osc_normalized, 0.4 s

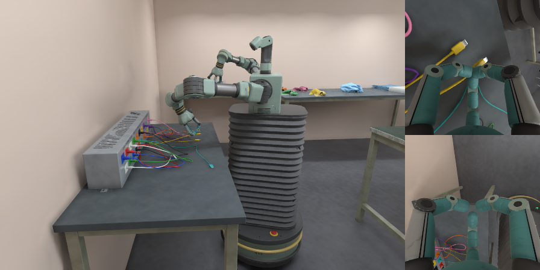R 423 -412 268, 36 -13 -93, -87 31 -38, 13, tips 0 -14 132, 12 7 132, -13 8 133. L 399 195 56, -46 -19 -87, -81 -32 49, 0, tips 0 5 133, 7 -3 134, -6 -3 134. Base. Camera 11 1543 487, 24 -92 -30, -97 -24 -2

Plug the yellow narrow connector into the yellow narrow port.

[0.000, 0.000, 0.000, 0.000, 0.000, 0.000, 0.82, 0.000, 0.000, 0.000, 0.000, 0.000, 0.000, 0.000, 0.000, 0.000, -0.032, -0.060, 0.212, -0.013, 0.017, 0.450, 0.66, 0.000, 0.000, 0.000, 0.000, 0.000, 0.000, 0.000, 0.000, 0.000, 0.000, 0.000, 0.000]
